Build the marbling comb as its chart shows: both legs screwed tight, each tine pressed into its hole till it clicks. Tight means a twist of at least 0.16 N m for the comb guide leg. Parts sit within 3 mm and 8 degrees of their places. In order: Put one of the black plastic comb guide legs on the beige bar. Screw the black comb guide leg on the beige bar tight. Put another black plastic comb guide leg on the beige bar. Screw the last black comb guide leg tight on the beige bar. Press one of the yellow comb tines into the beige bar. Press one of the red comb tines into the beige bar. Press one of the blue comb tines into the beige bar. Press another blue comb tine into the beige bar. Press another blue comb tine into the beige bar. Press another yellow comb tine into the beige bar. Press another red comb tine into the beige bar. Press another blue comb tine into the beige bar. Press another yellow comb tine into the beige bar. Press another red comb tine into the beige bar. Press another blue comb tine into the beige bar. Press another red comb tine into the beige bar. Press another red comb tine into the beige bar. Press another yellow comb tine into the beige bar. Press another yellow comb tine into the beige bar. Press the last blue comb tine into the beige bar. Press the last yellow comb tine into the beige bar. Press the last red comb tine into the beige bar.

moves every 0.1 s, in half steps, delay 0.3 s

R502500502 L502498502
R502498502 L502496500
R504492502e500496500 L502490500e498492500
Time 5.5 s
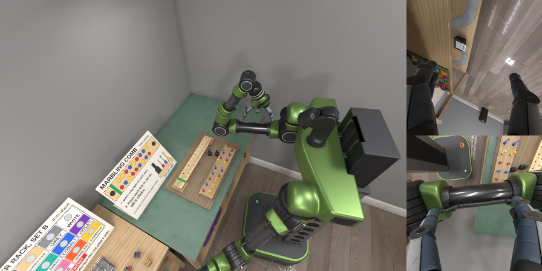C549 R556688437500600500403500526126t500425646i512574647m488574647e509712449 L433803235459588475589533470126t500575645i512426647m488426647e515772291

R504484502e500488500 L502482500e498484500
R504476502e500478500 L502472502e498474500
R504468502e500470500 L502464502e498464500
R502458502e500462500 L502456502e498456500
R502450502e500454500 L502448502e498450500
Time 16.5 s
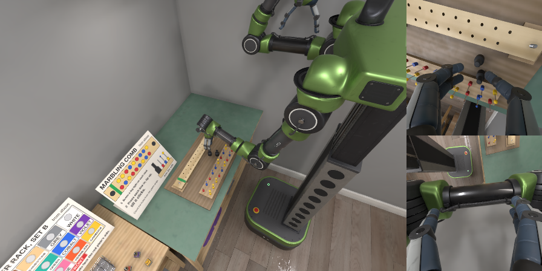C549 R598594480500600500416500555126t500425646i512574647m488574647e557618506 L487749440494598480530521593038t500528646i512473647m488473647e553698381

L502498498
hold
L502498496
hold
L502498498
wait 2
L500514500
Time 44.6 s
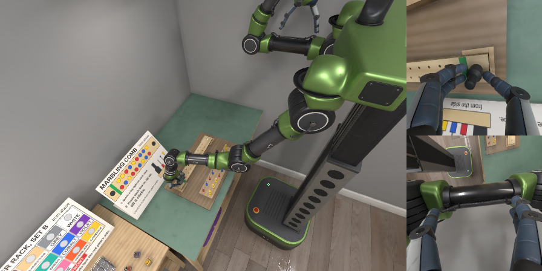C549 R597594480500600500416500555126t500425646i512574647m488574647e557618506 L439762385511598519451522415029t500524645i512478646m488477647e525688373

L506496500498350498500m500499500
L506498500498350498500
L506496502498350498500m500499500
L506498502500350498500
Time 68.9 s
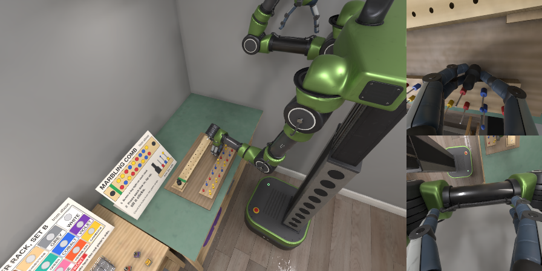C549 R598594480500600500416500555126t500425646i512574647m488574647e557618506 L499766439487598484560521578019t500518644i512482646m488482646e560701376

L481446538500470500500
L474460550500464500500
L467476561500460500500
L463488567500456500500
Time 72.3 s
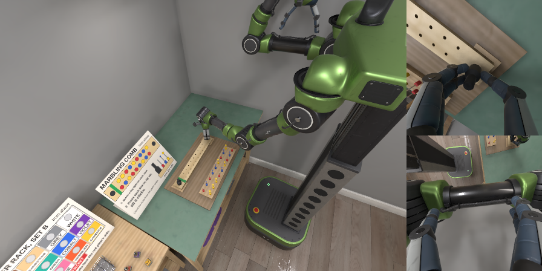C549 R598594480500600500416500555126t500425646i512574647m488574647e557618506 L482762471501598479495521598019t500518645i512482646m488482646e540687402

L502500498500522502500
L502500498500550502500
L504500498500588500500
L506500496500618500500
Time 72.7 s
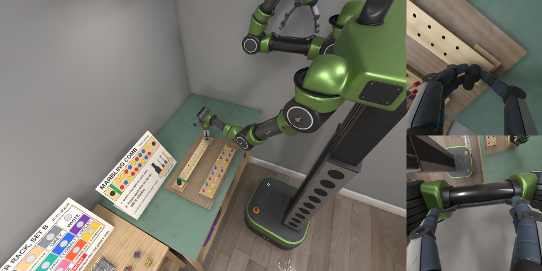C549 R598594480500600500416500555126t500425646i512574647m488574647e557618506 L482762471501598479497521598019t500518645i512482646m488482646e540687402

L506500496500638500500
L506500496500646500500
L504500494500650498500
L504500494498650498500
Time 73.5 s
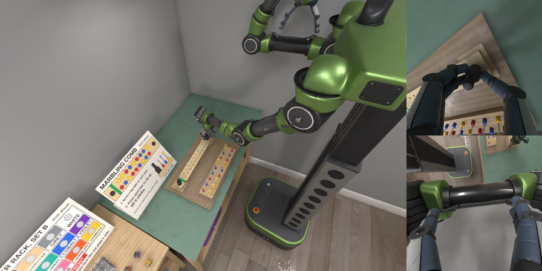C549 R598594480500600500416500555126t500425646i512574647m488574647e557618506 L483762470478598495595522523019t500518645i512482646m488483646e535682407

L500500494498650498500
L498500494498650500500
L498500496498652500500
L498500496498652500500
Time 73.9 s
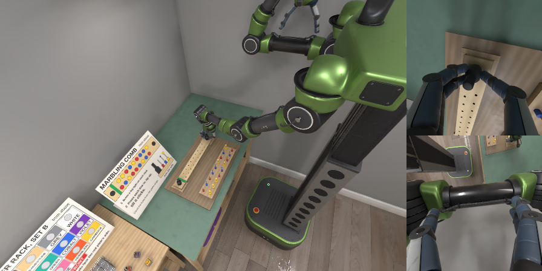C549 R598594480500600500416500555126t500425646i512574647m488574647e557618506 L483762469482598513581522446019t500518645i512482646m488483646e534679410

L498500498496652500500
L498500498498652502500
L498500500498652502500
L498498500498652502500
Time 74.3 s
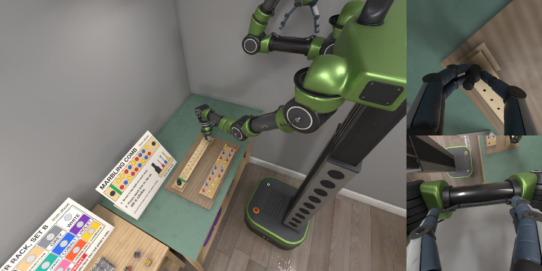C549 R598594480500600500416500555126t500425646i512574647m488574647e557618506 L482762469497598522515522404019t500518645i512482646m488483646e535679411

L498500502498652502500
L500500502498652502500
L500500504500652502500
L502500504500652502500
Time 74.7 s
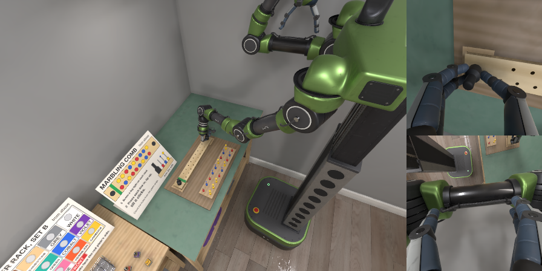C549 R598594480500600500416500555126t500425646i512574647m488574647e557618506 L482762469514598517440522423019t500518645i512482646m488483646e538682408

L502500504502650502500
L502500504502648502500
L502500502502628502500
L502500502502602502500t500489496i500509497
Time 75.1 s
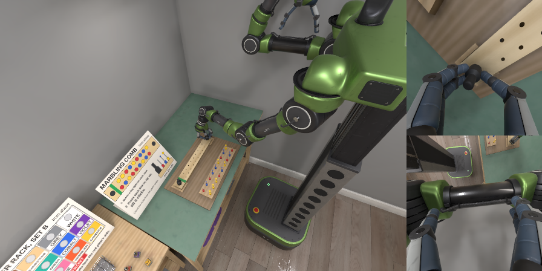C549 R598594480500600500416500555126t500425646i512574647m488574647e557618506 L482762470522598501403522492019t500519645i512482646m488483646e541686405

L502500500502564502500
L502500500502534502500
Lt500491497i500508498m500507497
Lt500493498i500507498m500506498
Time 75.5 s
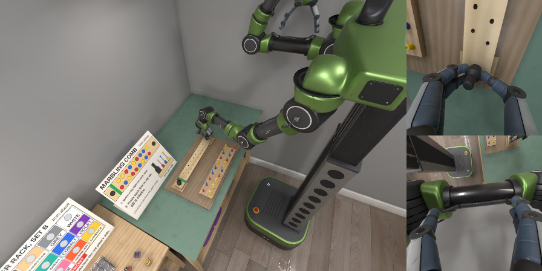C549 R598594480500600500416500555126t500425646i512574647m488574647e557618506 L482762470518598489416521550019t500518645i512482646m488483646e542687403

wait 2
L500498498500504500500t500496499i500504499m500503499
L500498498500502500500t500499500i500501500m500501500
L500498496500482500500t500501500i500499500m500499500
L500498496500454500500t500503500i500497500m500497500
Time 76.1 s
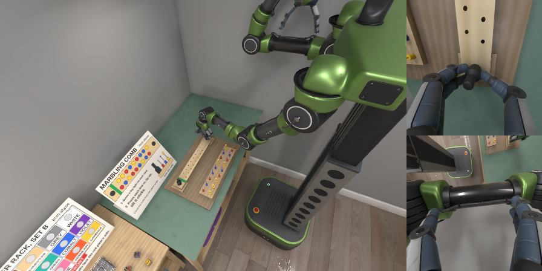C549 R598594480500600500416500555126t500425646i512574647m488574647e557618506 L482762470517598488419520555019t500519645i512482646m488483646e542688402

L502498494500416498500t500504500i500496500m500496500
L502498494500384500500
L502496494500362500500
L500496494500354502500t500501500m500498500
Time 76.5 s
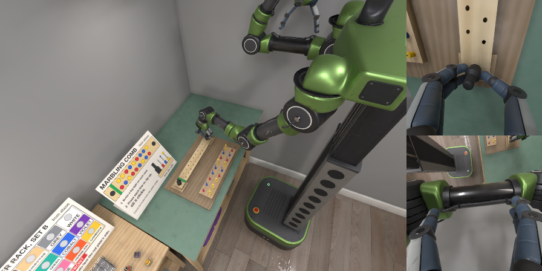C549 R598594480500600500416500555126t500425646i512574647m488574647e557618506 L482762470518598490413521544024t500521645i512479647m488480646e542687403

L500496494500350502500t500502500i500499500
L502498494500350502500
L504498494498350502500i500499500m500499500
L504498494498350502500
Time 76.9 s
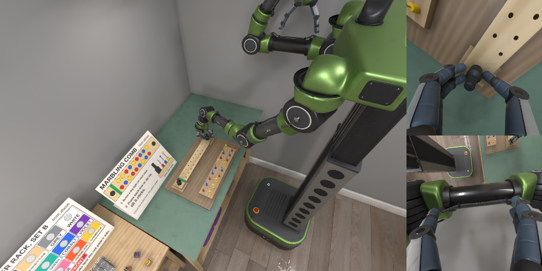C549 R598594480500600500416500555126t500425646i512574647m488574647e557618506 L482762470521598506406522475029t500524645i512477647m488477647e540685405

L504498496498350500500
L506496496500350500500
L506498496500350500500
L506498498498350500500
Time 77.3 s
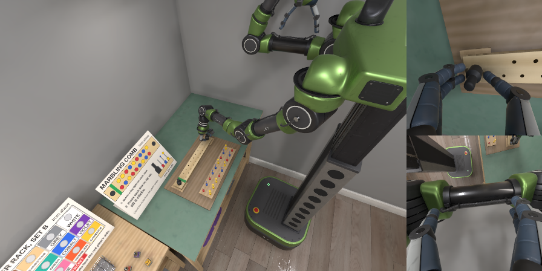C549 R598594480500600500416500555126t500425646i512574647m488574647e557618506 L482762470510598519455521414032t500525645i512476647m488476647e538682409

L506498498498350498500
L506496500500350498500
L506496498500350498500
L506498500500350498500
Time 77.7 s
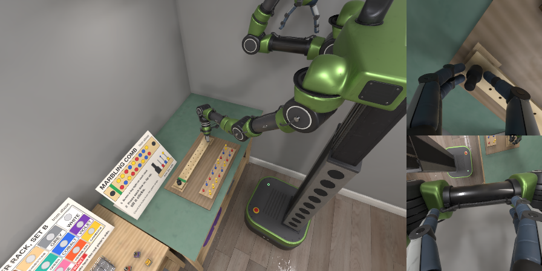C549 R598594480500600500416500555126t500425646i512574647m488574647e557618506 L483762470492598520533522408032t500525645i512476647m488476647e535679411

L504498500500350498500
L504498502502350500500
L502498502502350500500
L502498502502350500500
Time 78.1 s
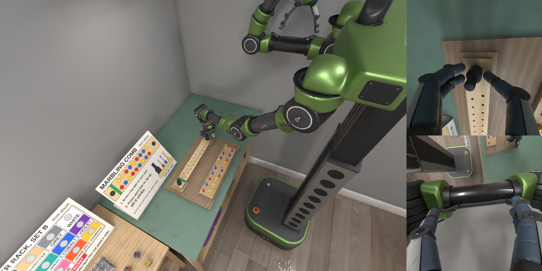C549 R598594480500600500416500555126t500425646i512574647m488574647e557618506 L483762470480598508590522462032t500525645i512476647m488476647e533679410

L500498502502350498500
L500498502502350500500
L498498500502350500500
L498498500502350500500
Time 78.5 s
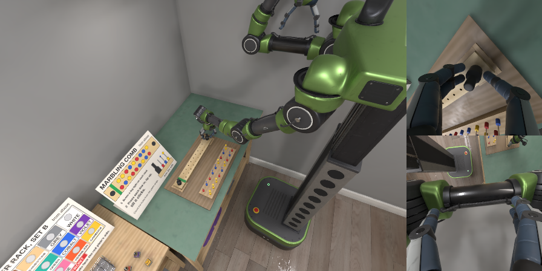C549 R598594480500600500416500555126t500425646i512574647m488574647e557618506 L483762470480598491589522540032t500525645i512476647m488476647e535683406

L498498500502350500500
L498498500502352502500
L500498500502372502500
L500498502504398502500
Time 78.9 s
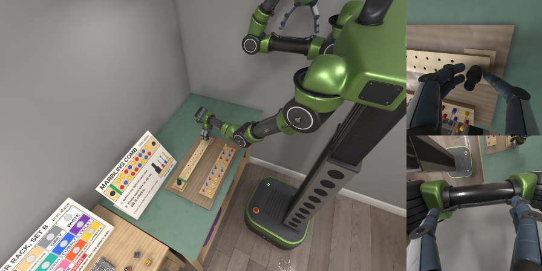C549 R598594480500600500416500555126t500425646i512574647m488574647e557618506 L482762470493598479531522593032t500525645i512476647m488476647e538686403

L500498502502436502500
L500498500
hold
hold
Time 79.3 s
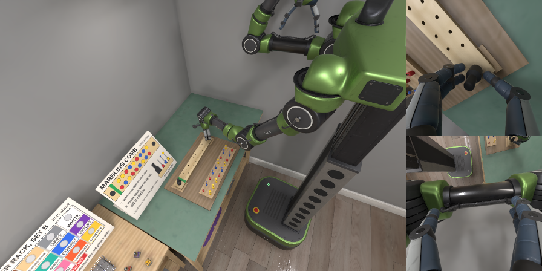C549 R598594480500600500416500555126t500425646i512574647m488574647e557618506 L482762471508598480466521592032t500525645i512476647m488476647e541688401

hold
hold
hold
hold
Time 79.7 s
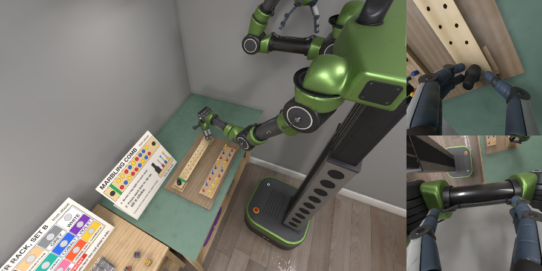C549 R598594480500600500416500555126t500425646i512574647m488574647e557618506 L482762471509598481457521588032t500525645i512476647m488476647e541688402

L504498498
hold
hold
L502498496
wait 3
Lt500496500i500505500m500505500
hold
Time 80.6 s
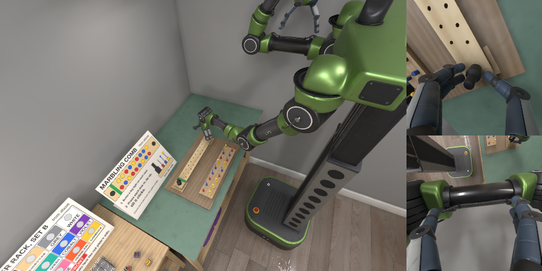C549 R598594480500600500416500555126t500425646i512574647m488574647e557618506 L482762470509598481458521588032t500525645i512476647m488476647e541688401

Lt500496500i500505500m500505500
Lt500496500i500505500m500505500
Lt500501500i500505500m500505500
Li500505500m500505500
L502498500500512500500t500495499i500503499m500503499
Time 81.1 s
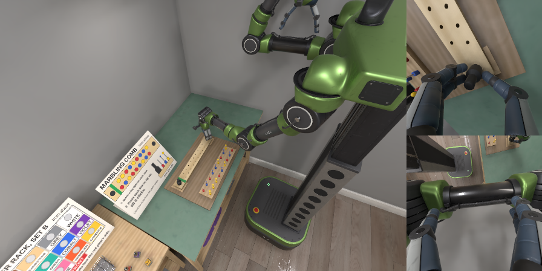C549 R598594480500600500416500555126t500425646i512574647m488574647e557618506 L482762470509598481458521588024t500522645i512481647m488481647e541688401

L502500502502536500500t500489497i500506498m500505498
L502500502500572500500t500485495i500508496m500508496
L506500500500610500500t500487495i500509496m500509496
L508500499500638500500t500487496i500511496m500511496
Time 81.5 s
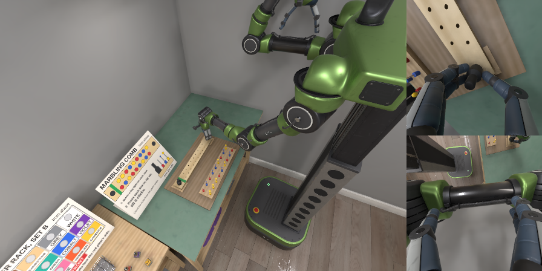C549 R598594480500600500416500555126t500425646i512574647m488574647e557618506 L482762470508598480463521590021t500521645i512483647m488483647e541688401

L508498497500652498500t500488496
L506498498502658498500
L506498496502662498500
L506498496502662498500
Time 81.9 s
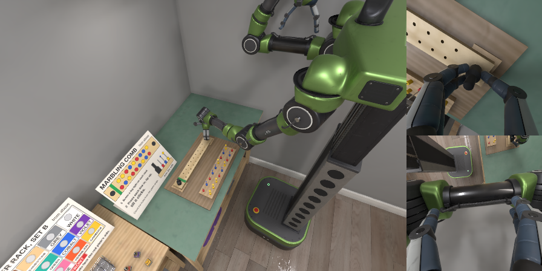C549 R598594480500600500416500555126t500425646i512574647m488574647e557618506 L483762470494598479526522594019t500519645i512483646m488483646e539686402

L506498494500662498500
L504498494500662498500
L502498494498662498500
L501498492498662498500
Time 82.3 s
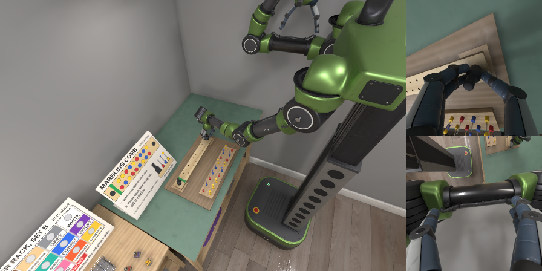C549 R598594480500600500416500555126t500425646i512574647m488574647e557618506 L483762470481598490584522549019t500519645i512483646m488483646e536684405

L499498492498660500500
L499498492498660500500
L498498494498660500500
L496498494498662500500
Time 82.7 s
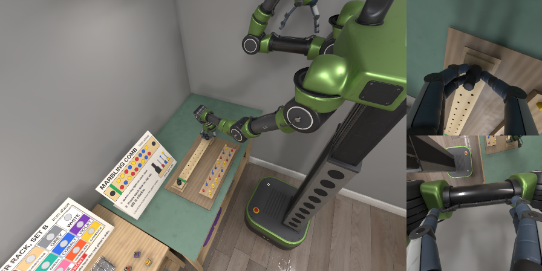C549 R598594480500600500416500555126t500425646i512574647m488574647e557618506 L483762470481598510587522456019t500519645i512483646m488483646e534679409

L496498496498662502500
L496498496498662502500
L496498498498662502500
L496498500498662502500
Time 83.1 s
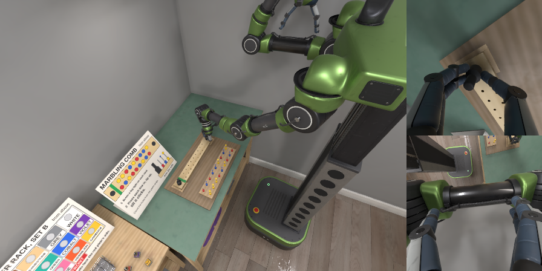C549 R598594480500600500416500555126t500425646i512574647m488574647e557618506 L483762469494598521532522408019t500519645i512484646m488483646e534679411

L496498502500664502500
L496498502500664504500
L496498504502664504500
L498498504502662504500
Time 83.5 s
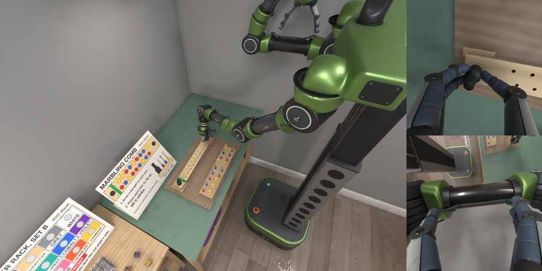C549 R598594480500600500416500555126t500425646i512574647m488574647e557618506 L482762469514598516440522423019t500519645i512484646m488483646e538682408

L500498504502662502500
L500498506502648502500
L500498506502626504500
L500498504504590504500
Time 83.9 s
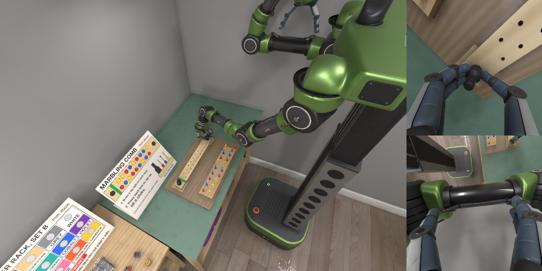C549 R598594480500600500416500555126t500425646i512574647m488574647e557618506 L482762470522597499403522498019t500519645i512484646m488483646e541686405

L500498502504552502500
hold
hold
hold
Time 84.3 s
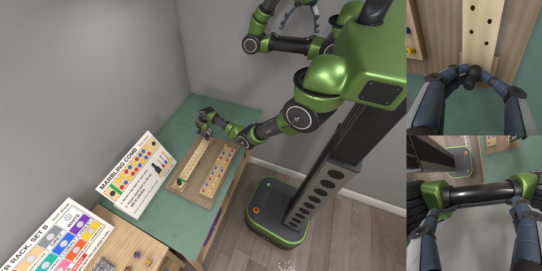C549 R598594480500600500416500555126t500425646i512574647m488574647e557618506 L482762470517598488417521552019t500519645i512484646m488483646e542688402

hold
L500498500500502500500t500491497i500507497m500508497
Lt500497499i500503499m500503499
L500496500500482500500t500501500i500499500m500499500
L502496498500454500500t500502500i500498500m500498500
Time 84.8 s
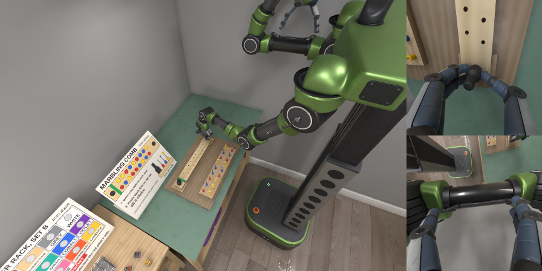C549 R598594480500600500416500555126t500425646i512574647m488574647e557618506 L482762470517598488419521555019t500519645i512483646m488483646e542688402

L502496496500416500500t500504500i500497500m500497500
L502498494500384500500t500504500i500497500m500497500
L499498492500364502500t500504501i500495500m500496500
L500498494500354502500
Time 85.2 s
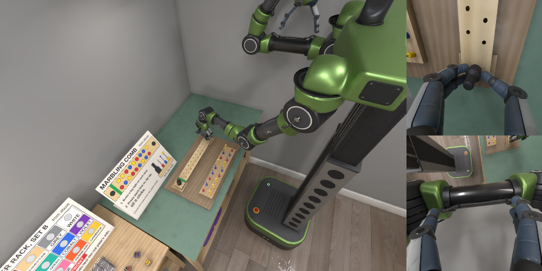C549 R598594480500600500416500555126t500425646i512574647m488574647e557618506 L482762470519598490413521544023t500521645i512481647m488480647e542687403

L502498494500350502500
L502498494500348502500
L504498494498348502500m500499500
L504496494498350500500
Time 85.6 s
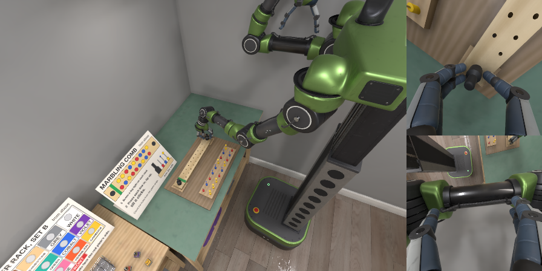C549 R598594480500600500416500555126t500425646i512574647m488574647e557618506 L482762470521598506406522475032t500525646i512476647m488476647e541685405

L506498496498350500500
L506498496498350500500
L506498496498350500500
L506496498500350500500
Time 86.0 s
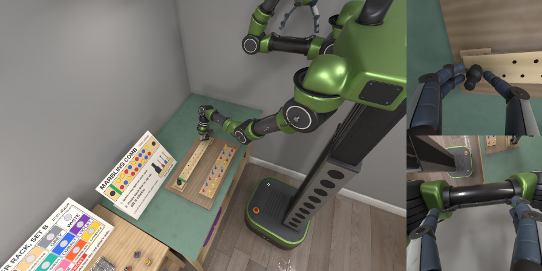C549 R598594480500600500416500555126t500425646i512574647m488574647e557618506 L482762470510598519455522413033t500525646i512476647m488476647e538682409

L506498498500350498500
L504496500500350498500
L504498498500350498500
L506498500500350498500
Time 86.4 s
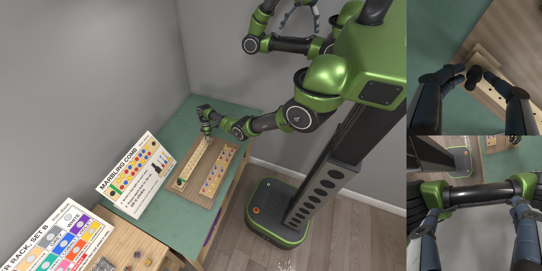C549 R598594480500600500416500555126t500425646i512574647m488574647e557618506 L483762470492598520533522408033t500525646i512476647m488475647e535679411

L506498500500350498500
L504498502500350498500
L502498502502350498500
L500496502502350500500
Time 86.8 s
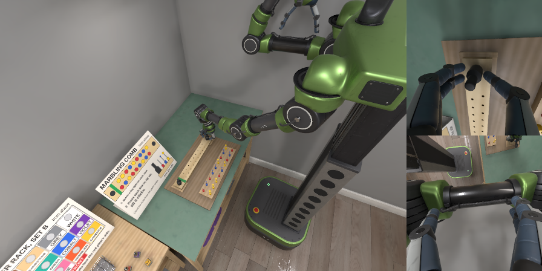C549 R598594480500600500416500555126t500425646i512574647m488574647e557618506 L483762470481598510585522453033t500525646i512476647m488475647e534679410

L500498500502350500500
L500498502502350500500
L500498502502350500500
L500498502502350500500
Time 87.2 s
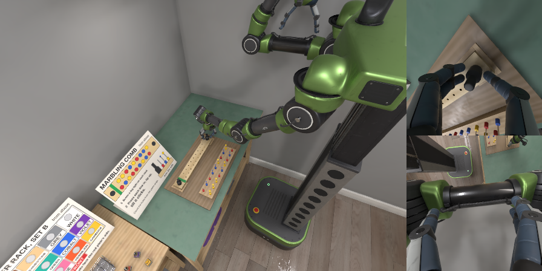C549 R598594480500600500416500555126t500425646i512574647m488574647e557618506 L483762470480598491589522540033t500525646i512476647m488475647e535683406

L498498500502350500500
L498498500502352502500
L498498500502372502500
L498498500502398502500
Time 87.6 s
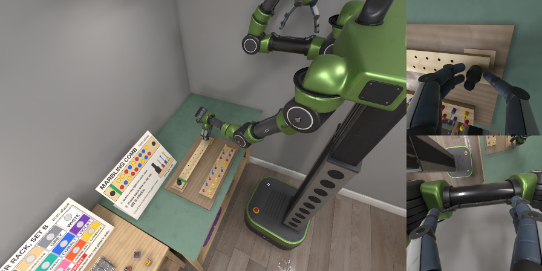C549 R598594480500600500416500555126t500425646i512574647m488574647e557618506 L482762470493598479531522593033t500525646i512476647m488475647e539686403

L500498500502436502500
hold
hold
L502498498
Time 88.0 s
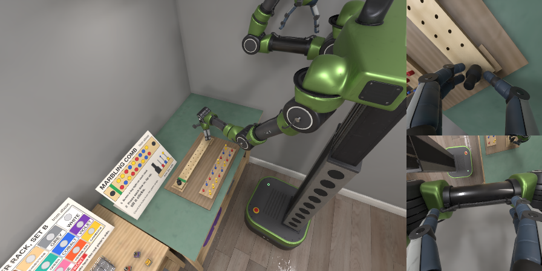C549 R598594480500600500416500555126t500425646i512574647m488574647e557618506 L482762470508598480465521591033t500525646i512476647m488475647e541687402

hold
hold
Lt500494500i500505500m500506500
hold
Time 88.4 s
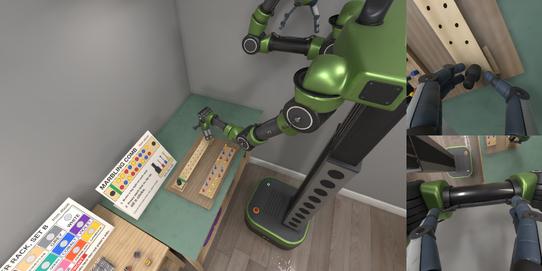C549 R598594480500600500416500555126t500425646i512574647m488574647e557618506 L482762471509598481457521588033t500525646i512476647m488475647e541688401

Lt500494500i500505500m500506500
Lt500494500i500505500m500506500
Lt500499500i500505500m500501500
Lt500497499i500502499m500503499
Lt500492497i500505498m500507498
Lt500487495i500508497m500510497
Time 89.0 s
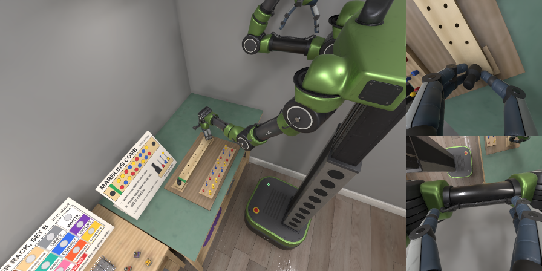C549 R598594480500600500416500555126t500425646i512574647m488574647e557618506 L482762471509598481457521588020t500519646i512481647m488481647e541688401

L502500500500512500500
L504500500500536500500i500509497m500510496
L506500498500572500500
L506500498500610500500t500488496
L508500497500638498500
L508500497500654498500t500487495i500510497m500510497
